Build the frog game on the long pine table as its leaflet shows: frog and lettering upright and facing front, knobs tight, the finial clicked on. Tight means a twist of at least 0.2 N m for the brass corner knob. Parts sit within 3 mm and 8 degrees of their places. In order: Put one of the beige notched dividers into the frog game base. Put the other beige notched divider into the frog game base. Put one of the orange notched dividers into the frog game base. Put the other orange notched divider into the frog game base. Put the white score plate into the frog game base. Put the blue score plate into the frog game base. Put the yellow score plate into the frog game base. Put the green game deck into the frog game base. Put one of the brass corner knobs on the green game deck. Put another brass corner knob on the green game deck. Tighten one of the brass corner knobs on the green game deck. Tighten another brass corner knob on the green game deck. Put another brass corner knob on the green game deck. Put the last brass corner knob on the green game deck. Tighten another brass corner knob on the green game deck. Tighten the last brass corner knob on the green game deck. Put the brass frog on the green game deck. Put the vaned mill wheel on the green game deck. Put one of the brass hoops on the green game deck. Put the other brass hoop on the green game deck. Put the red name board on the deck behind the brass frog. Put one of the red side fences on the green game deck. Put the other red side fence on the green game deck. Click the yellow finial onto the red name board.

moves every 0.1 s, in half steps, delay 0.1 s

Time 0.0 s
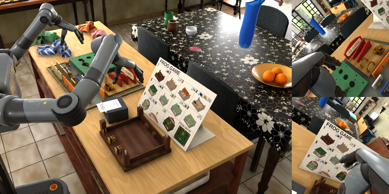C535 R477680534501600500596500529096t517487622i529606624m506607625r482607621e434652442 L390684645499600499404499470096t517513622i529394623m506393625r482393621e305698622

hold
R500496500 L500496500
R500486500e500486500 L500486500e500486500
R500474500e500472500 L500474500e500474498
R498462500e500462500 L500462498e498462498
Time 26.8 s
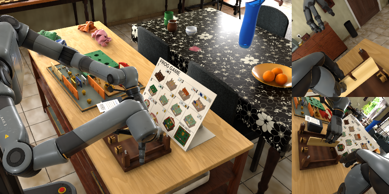C535 R499687431500600500530500595096t517487622i529606623m506607625r482607621e410659393 L488712490502600496455504589000t517462623i524445625m506445624r486457557e405666566

L496522500
L498524500
L498524500
L498522500
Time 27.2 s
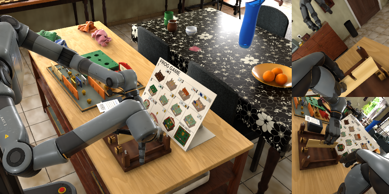C535 R499687431500600500530500595096t517487622i529606623m506607625r482607621e410659393 L487716490504600496455505589000t517462623i524445624m506445624r486457557e403668565

hold
L500502502
hold
L500500500
L500500500
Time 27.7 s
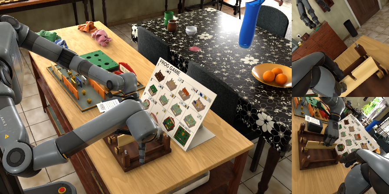C535 R499687431500600500530500595096t517487622i529606623m506607625r482607621e410659393 L487719490504600496455505589000t517462623i524445624m506445624r486457557e403669565

L502500500502502500500
L504502502502502502500
L504504502502502502500
L502506502
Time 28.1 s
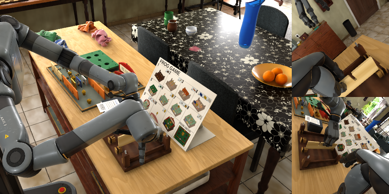C535 R499687431500600500530500595096t517487622i529606623m506607625r482607621e410659393 L488720491503600497456504590000t518462623i524445624m506445624r486457557e404668564

L500508500
L500510500
hold
hold
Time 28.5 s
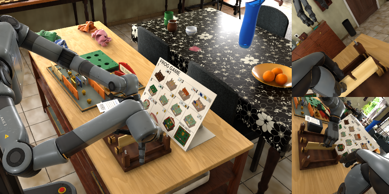C535 R499687431500600500530500595096t517487622i529606623m506607625r482607621e410659393 L488721491503600498457503590000t518462623i524445624m506445624r486457557e404668563

hold
L498512500
L498526500
L500530500
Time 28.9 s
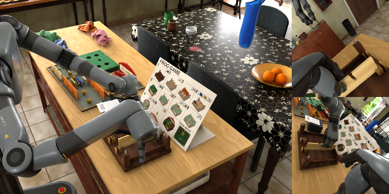C535 R499687431500600500530500595096t517487622i529606623m506607625r482607621e410659393 L488723491503600498457503590000t518462623i524445624m506445624r486457557e404669563

L502528500
L500516500
hold
hold
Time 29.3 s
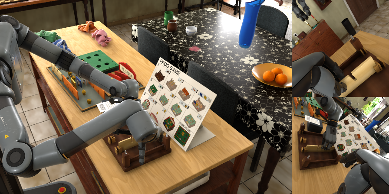C535 R499687431500600500530500595096t517487622i529606623m506607625r482607621e410659393 L488728491503600498457504590000t518462623i524445624m506446624r486457557e403669561

hold
Lt501492497i500506498m500504498
Lt500501500i500501500m500501500
L500498500i500499500m500499500
L500496500t500501500i500498500m500498500
L500484500t500501500i500497500m500497500
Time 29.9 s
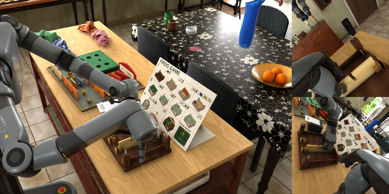C535 R499687431500600500530500595096t517487622i529606623m506607625r482607621e410659393 L488727491503600498457503590004t517465623i524444624m506445624r486457557e403669561

L498470504t500502500i500497500m500497500
L487464517500496500500t500505500i501495500m500494500r500501504
L476468536500490500500t500504500i500495500r500502506
L460482561500484500500m500496500r500502507
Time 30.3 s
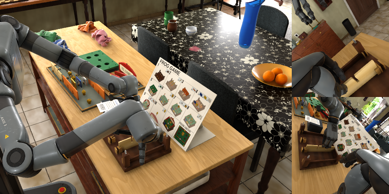C535 R499688431500600500530500595096t517487622i529606623m506607625r482607621e410659393 L487722492503600498456503590009t517467623i525440624m506441624r487458557e402670565

L448494582500478500500r500501505
L442502590500476500500r500500504
L440502590500476500500
L440502590500474502500r500500502
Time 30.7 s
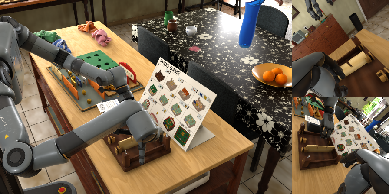C535 R499687431500600500530500595096t517487622i529606623m506607625r482607621e410659393 L475720511504600498440504580016t517469623i525437624m506437624r487460565e385679586

L442504588500474502500
L442504590500476500500
L440504590500476500500
L440502590500476502500
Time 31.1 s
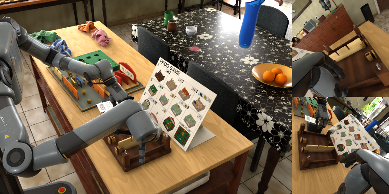C535 R499687431500600500530500595096t517487622i529606623m506607625r482607621e410659393 L462720531505600499426505567016t517469623i525437624m506437624r487460567e365682598

L440502590500476502500
L440504588500474500500
L440504588500474500500
L438502589500474500500
